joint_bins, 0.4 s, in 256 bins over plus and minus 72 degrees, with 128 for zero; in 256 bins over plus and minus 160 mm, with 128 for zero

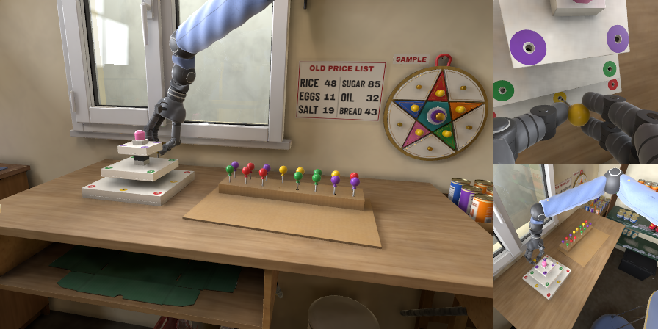R joints 100 24 -113 83 -53 23 78, 880 -7 963, -3 37 -93, 25 90 35, 13, tips 0 -19 176, 15 16 178, -15 17 178. Torso joints 740. Base. Camera -104 -498 1196, 95 17 -26, 19 -98 2

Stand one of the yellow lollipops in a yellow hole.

127 128 128 128 128 127 128 0 128 128 128 128 128 128 128 128 128 128 128 128 128
